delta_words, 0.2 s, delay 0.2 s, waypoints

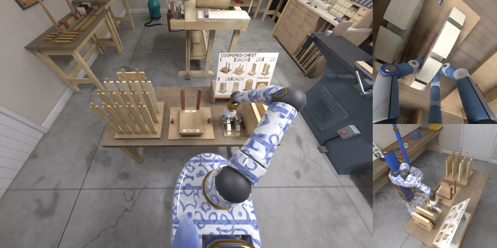R 301 797 526, 0 100 -1, -100 0 -4, 13, tips 0 -31 146, 5 4 145, -5 4 145. Base. Head 0 58. Camera 809, 0 85 53, 100 0 0

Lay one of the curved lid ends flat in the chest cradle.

R up 27 near 1 cw 1 open 11t500527488i470483472m529482472 B500500500 E503500
